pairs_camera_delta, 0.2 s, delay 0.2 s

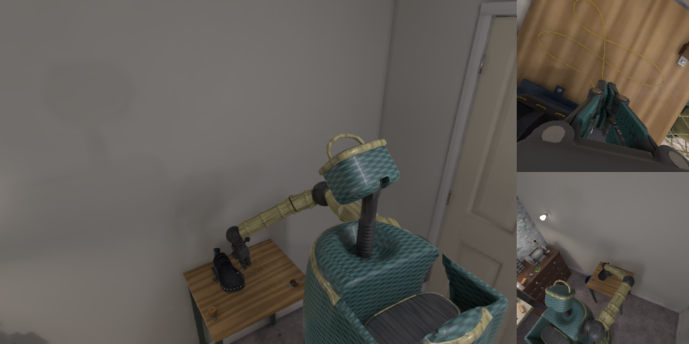R -65 493 1720, 22 79 57, 64 32 -70, 1. Camera 1313, -5 -89 -45

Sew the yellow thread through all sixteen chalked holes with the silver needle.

position x=-8 y=+4 z=-5 grip=-1
